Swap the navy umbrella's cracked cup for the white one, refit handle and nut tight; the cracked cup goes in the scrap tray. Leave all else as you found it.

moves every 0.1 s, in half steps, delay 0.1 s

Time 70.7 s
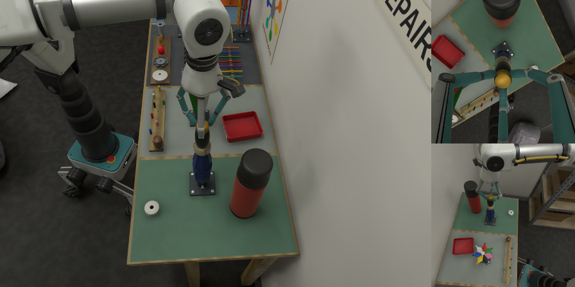C557 R499644364500600500414500449026t500480698i516510699m483510698e406573358

R497496503500406500500t500511497i486491495m515490495
R498496504500382500500e505530475
R497496503500368500500
R498496504500362500500e506530479
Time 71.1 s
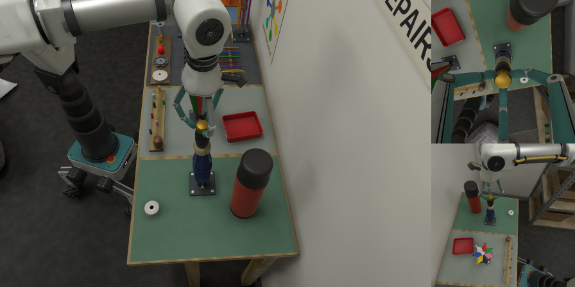C557 R499644364500600500455500411027t500480699i516510699m483510699e407577354

R497496503500360500500
R498496504500360500500
R497496503500360500500e509532482
R497496503500360500500t500513496i485489494m517490494
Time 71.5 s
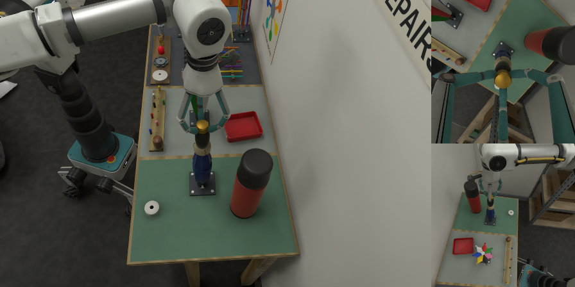C557 R499644364500600500536500407027t500480699i516510699m483510699e408582351

R497496503500360500500t500514496i484488494m518489493e507526486
R497496503500360500500t500512496i485489494m516489494
R497494503500362500500
R497496503500362500500e510526490
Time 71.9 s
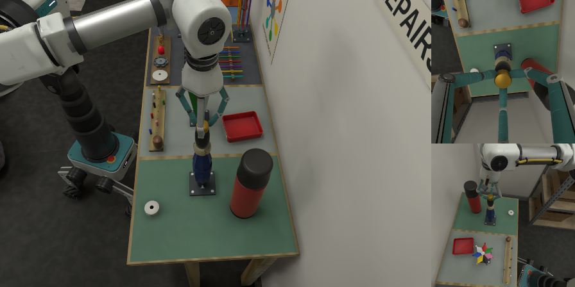C557 R499644364500600500593500464027t500480698i517510699m483510699e409587348

R497494503500360500500i486490495m515490494
R497494503500360500500i485489494m516489494
R497494503500360500500t500514496i482488493m519488493e509526492
R497494503500360500500t500516495i480486491m521486491
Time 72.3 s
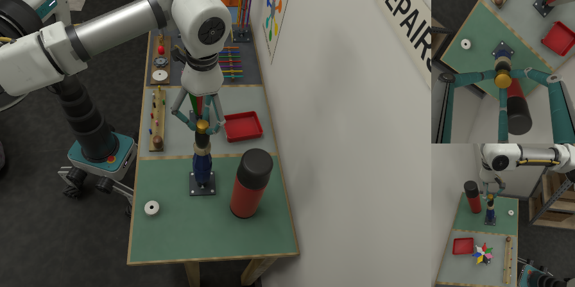C557 R499644364500600500589500545026t500480698i517510699m483510699e410591347

R497494503500360500500t500517495i479486491m522485491e507518496
R497494503500360500500t500517494m522485490
R497494503499360498500
R497494503499360498500e507516496
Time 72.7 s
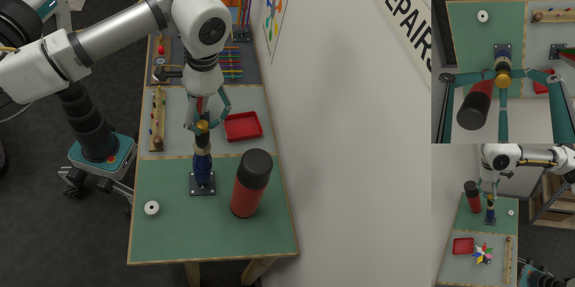C557 R499643364500600501526499596026t500481698i516510699m483510699e411594345

R497494503497360500500
R498494504498360501500
R498494504500360500500e507506502
R498494504500360500500e503496503
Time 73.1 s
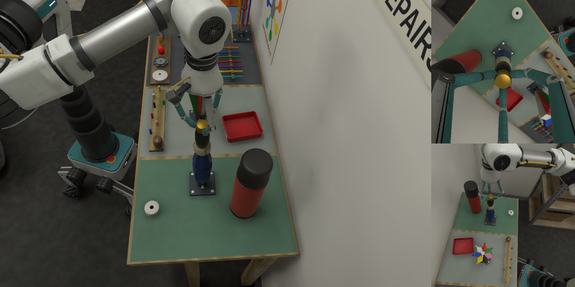C557 R499643364500600500446500584026t500481698i516510699m483510699e412597345

R498492504499360498500
R498492504499360498500e504510499
R498492504500360500500e507516499
R498492504500368500500t500517495i480485491e507516499
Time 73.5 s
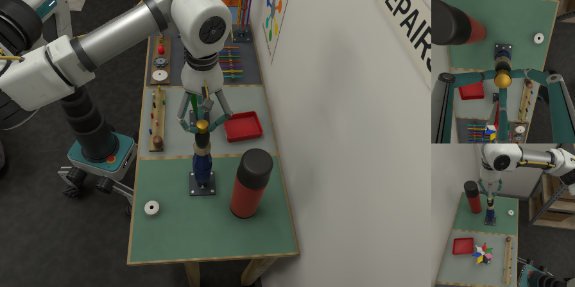C557 R499643364500600500401500516026t500480698i516510699m483510699e412597345

R498492504500408500500e506510501
R498492504499452498500
hold
hold
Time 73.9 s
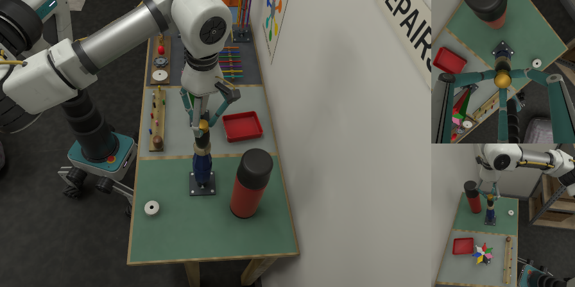C557 R499643364500600500406500466026t500480698i516509699m483510699e413598345

hold
R498496504
hold
hold
R498496504
hold
hold
hold
hold
R498498504
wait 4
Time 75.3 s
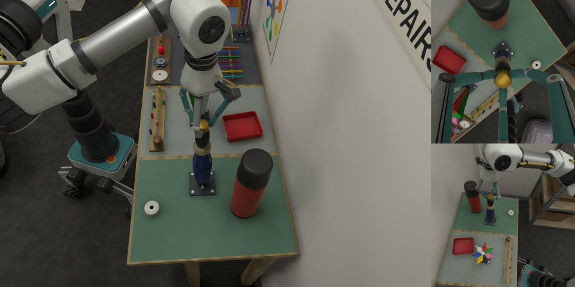C557 R499643364500600500406500466026t500480698i516509699m483510698e413598345

R498494504t500509497i489492495m512491495
R498494504500508500500t500501500i499499500m501499500
R498494504500542500500t500499500i501500500m499500500
R498496504500582500500t500499500i501501500m499501500e500492503
R498498504500614500500t500498500i501501500m498500500
R498498504500630500500t500498500i501502500m498501500e495486504
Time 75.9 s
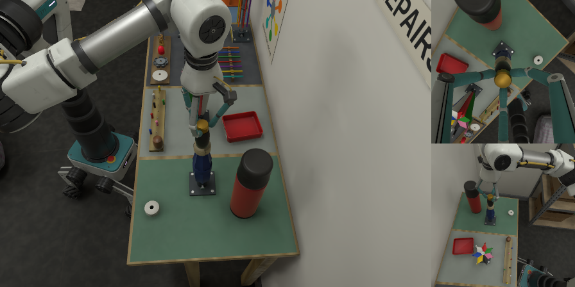C557 R499643364500600500400500495031t500478699i520510699m481511699e412597345

R498500504500638500500t500494500i505504500m495503500
R500498503500640500500m495503500e497484505
R500498503500640500500i504503500
R498496501500640500500t500498500e494482505
